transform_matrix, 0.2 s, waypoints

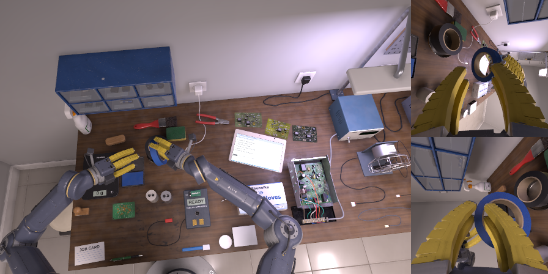R 604 296 268, 19 92 -34, -3 -34 -94, 13. L 520 354 257, 78 -43 -46, 40 -23 89, 47. Camera 322 -41 1312, 35 15 -93, 39 -92 0
right matrix: 0.981 -0.033 0.189 0.604 -0.189 -0.337 0.922 0.296 0.033 -0.941 -0.337 0.268; gripper: 0.013
left matrix: 0.485 0.402 0.776 0.520 0.874 -0.233 -0.426 0.354 0.010 0.885 -0.465 0.257; gripper: 0.047

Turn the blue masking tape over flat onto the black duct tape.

right matrix: 0.960 -0.168 0.225 0.604 -0.263 -0.260 0.929 0.288 -0.098 -0.951 -0.294 0.282; gripper: 0.000
left matrix: 0.470 0.415 0.779 0.519 0.882 -0.188 -0.432 0.348 -0.032 0.890 -0.454 0.261; gripper: 0.046
